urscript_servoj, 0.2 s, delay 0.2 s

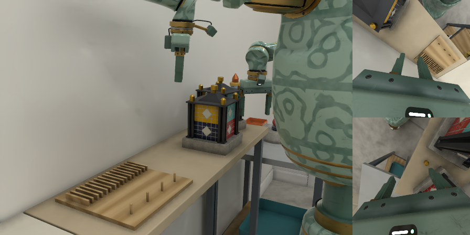R joints 74 34 -93 90 -134 92 -127, 467 -165 97, 0 0 -100, 37 93 0, 88. L joints 102 46 -101 116 -121 101 -87, 415 199 257, 5 4 -100, -82 57 -2, 34. Torso joints 447. Base. Camera -383 701 379, 82 -51 -25, -53 -85 0
servoj([1.2947, 0.5848, -1.6207, 1.5790, -2.3301, 1.6096, -2.2089]) # right
rq_move(51) # right
servoj([1.7798, 0.8022, -1.7706, 2.0190, -2.1194, 1.7682, -1.5190]) # left
rq_move(177) # left
set_torso([0.447])
set_base([0.000, 0.000, 0.0000])

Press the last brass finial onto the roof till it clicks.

servoj([1.2218, 0.4500, -1.6425, 1.3735, -2.3261, 1.5031, -2.2888]) # right
servoj([1.8248, 1.0933, -1.7996, 2.0398, -2.0857, 1.7975, -1.6411]) # left
set_base([0.000, 0.000, 0.0002])
